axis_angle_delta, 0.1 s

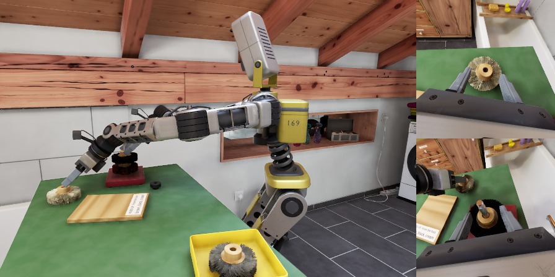R 582 182 120, 61 46 -64, 60 -80 0, 62. L 677 383 69, 70 18 -69, 25 -97 0, 63. Base. Camera 117 1124 374, 14 -97 -20, -99 -14 0

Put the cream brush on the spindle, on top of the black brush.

right position: -0.5 -0.5 0.7; rotation: -0.07 0.70 -0.71 0.4
left position: 1.7 0.4 -1.7; rotation: 0.39 -0.88 -0.27 0.1
base: 0.0 0.0 0.0
